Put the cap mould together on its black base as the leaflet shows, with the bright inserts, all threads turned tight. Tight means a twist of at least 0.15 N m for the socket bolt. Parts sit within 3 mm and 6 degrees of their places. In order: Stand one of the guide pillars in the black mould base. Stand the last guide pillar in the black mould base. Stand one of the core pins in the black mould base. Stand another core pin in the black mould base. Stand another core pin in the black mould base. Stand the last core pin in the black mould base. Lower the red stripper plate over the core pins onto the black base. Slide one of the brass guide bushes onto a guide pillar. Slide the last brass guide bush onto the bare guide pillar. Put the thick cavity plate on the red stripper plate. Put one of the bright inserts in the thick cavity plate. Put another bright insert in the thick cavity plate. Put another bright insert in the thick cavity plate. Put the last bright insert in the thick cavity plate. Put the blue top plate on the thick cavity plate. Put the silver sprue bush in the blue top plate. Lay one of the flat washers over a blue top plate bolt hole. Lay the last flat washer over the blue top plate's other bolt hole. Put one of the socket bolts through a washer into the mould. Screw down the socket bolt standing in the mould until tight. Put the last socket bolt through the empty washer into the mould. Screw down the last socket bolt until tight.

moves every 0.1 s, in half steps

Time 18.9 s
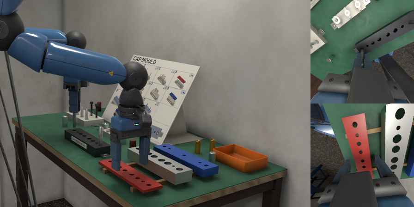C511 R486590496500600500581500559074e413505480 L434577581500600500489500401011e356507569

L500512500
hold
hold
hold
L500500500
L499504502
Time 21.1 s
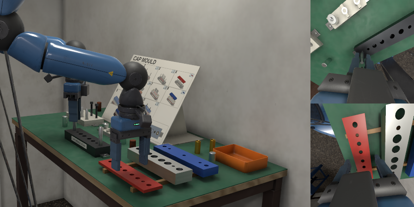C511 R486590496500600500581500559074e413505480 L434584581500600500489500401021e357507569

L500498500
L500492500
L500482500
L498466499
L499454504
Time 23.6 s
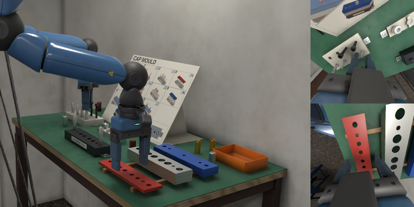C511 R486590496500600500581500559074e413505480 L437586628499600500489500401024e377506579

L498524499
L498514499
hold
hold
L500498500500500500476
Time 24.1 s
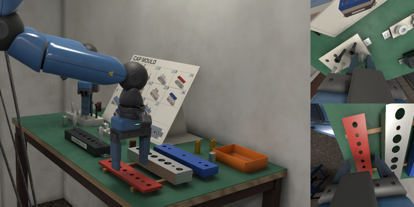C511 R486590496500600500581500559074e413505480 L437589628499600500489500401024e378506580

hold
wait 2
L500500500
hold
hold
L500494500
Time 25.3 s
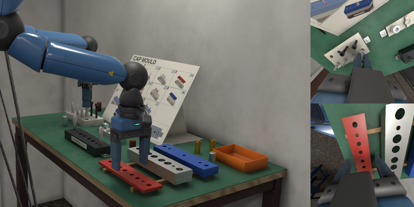C511 R486590496500600500581500559074e413505480 L437581628500600500489500401009e377507578

L507452468500508500500
L513462439500514500500
L520476414500516500500
L525484399500516500500
L525490392498516499500
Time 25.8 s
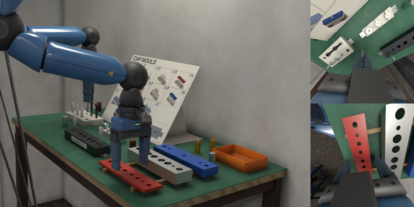C511 R486590496500600500581500559074e413505480 L442573607499600501477501403009e371507573

L525496392498516499500
L525498392498516499500
L526500390498514499500
L526502390498514499500
L526506390498514499500
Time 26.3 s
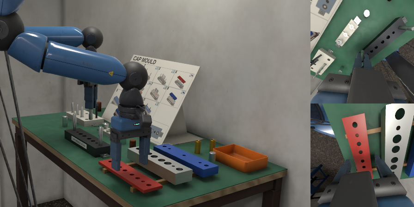C511 R486590496500600500581500559074e413505480 L448573578500600501463501407009e369507571

L525510392498516499500
L526514395498516499500
L523520409498516499500
L517528427498516499500
L510530459498510499500
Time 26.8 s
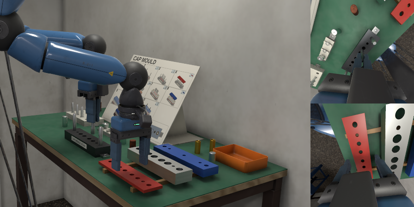C511 R486591496500600500581500559074e413505480 L454578554500600501450500413009e376507570

L505526487
L503518499
L502512501
hold
hold
hold
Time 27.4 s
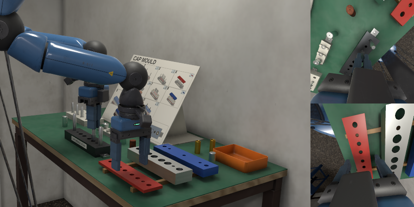C511 R486590496500600500581500559074e413505480 L454582553500600500450500414009e378507569

L498502499
L497504501
L497506501
L498508499
L500508500
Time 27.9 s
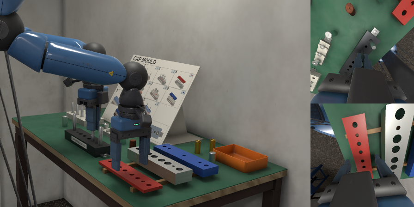C511 R486590496500600500581500559074e413505480 L454584553500600500450500413009e378507569

hold
hold
L500500500
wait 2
L501510498
L500520500
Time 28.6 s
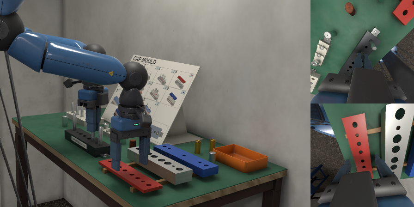C511 R486590496500600500581500559074e413505480 L454585553500600500450500413009e378507569

L500518500
L500510500500500500510
L501504498500500500509
hold
hold
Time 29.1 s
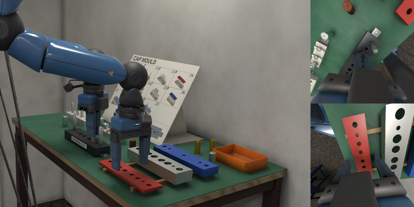C511 R486590496500600500581500559074e413505480 L454588553500600500450500413009e379507569

hold
hold
hold
hold
hold
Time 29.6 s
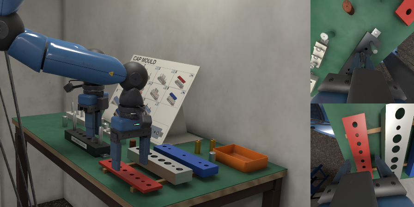C511 R486590496500600500581500559074e413505480 L454588553500600500450500414018e379507569

L499492502
L499482502
L500468500
L499458504
L492456529500504500500
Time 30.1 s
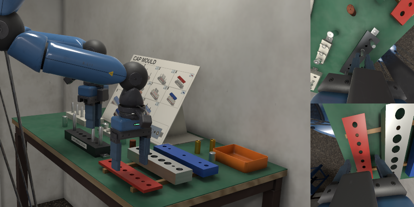C511 R486591496500600500581500559074e413505480 L454580554500600500449500414018e377507569

L482460557500506500506
L476470581500506500500
L473480596500508500500
L473486603502508501500
L472490605502506501500
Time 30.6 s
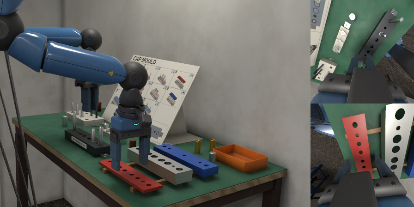C511 R486590496500600500581500559074e413505480 L447573578500600500444500417024e368507571

L470492604502506501500
L472494605502506501500
L472498605502506501500
L471498606502506501500
L471500606502508501500
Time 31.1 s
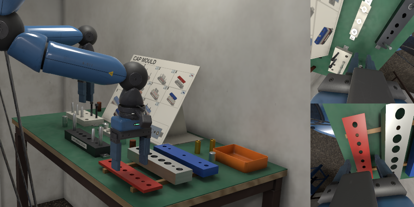C511 R486590496500600500581500559074e413505480 L439572607500600499439500421024e367507571

L471504606502508501500
L472508605502506501500
L473510601502506501500
L475518589502508501500
L482524570502508501500
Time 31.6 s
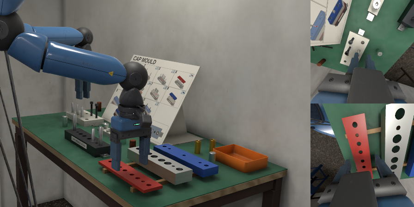C511 R486590496500600500581500559074e413505480 L432575633500600499434499425024e374507577

L490526541
L495522513
L500512500
L501504498
hold
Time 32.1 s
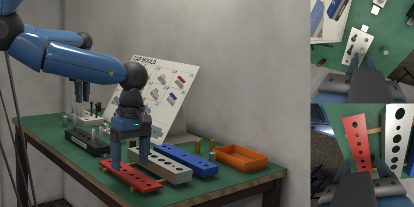C511 R486590496500600500581500559074e413505480 L431579636500600500433500426024e376507580

hold
L499520502
L499538502
L498540499
L498534499
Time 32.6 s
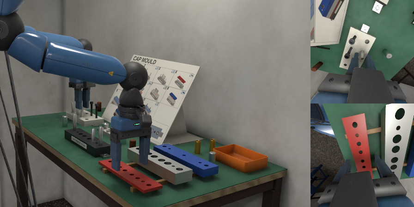C511 R486590496500600500581500559074e413505480 L431586636500600500433500426024e377506581

L500524500
L500514500
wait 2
L499500502500500500476
L500500500
hold
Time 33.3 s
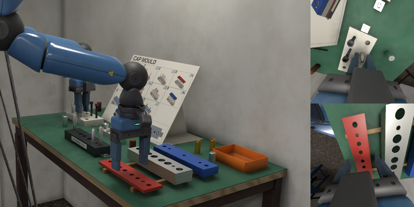C511 R486590496500600500581500559074e413505480 L431589636500600500433500426024e378506581

hold
hold
hold
L500498500
L500494500
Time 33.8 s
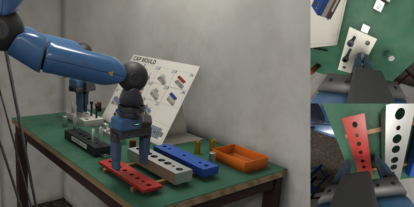C511 R486590496500600500581500559074e413505480 L431589636500600500433500426009e378506581

L500488500
L500478500
L500468500
L500456500
L499448496
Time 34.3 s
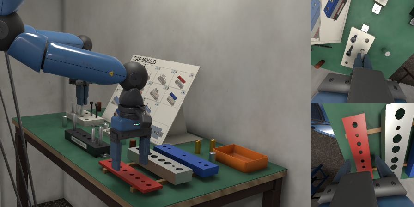C511 R486590496500600500581500559074e413505480 L431581636500600500433500426009e376506580

L505454472
L514464448
L520476424
L523484409
L524490402
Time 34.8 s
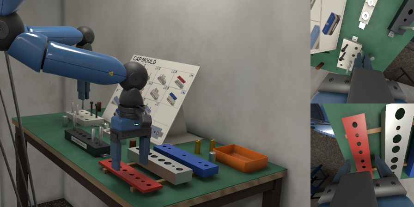C511 R486590496500600500581500559074e413505480 L435573618500600501433500426009e371507573

L524494402
L524496402
L524498400
L526502401
L525502403
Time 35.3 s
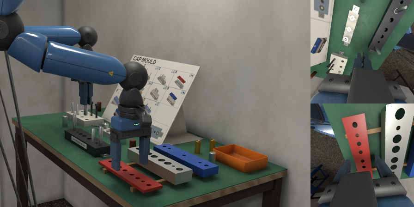C511 R486590496500600500581500559074e413505480 L442572591500600501433500426009e365507570

L525504403
L526506401
L526510401
L525514405
L522520419
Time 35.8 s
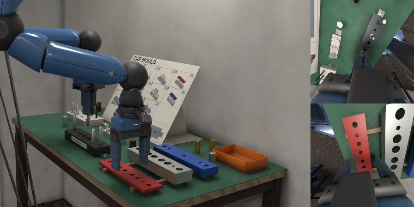C511 R486590496500600500581500559074e413505480 L449575565500600501433500426009e369507571

L515526438
L510528465
L504526489
L501518498
L500510500
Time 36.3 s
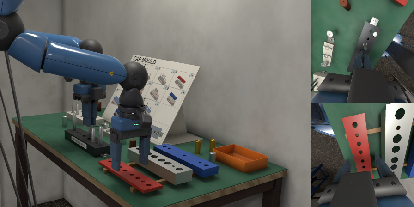C511 R486590496500600500581500559074e413505480 L450581559500600500433500426009e373507570

L500504500
hold
L500500500
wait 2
L499502502
L497504501
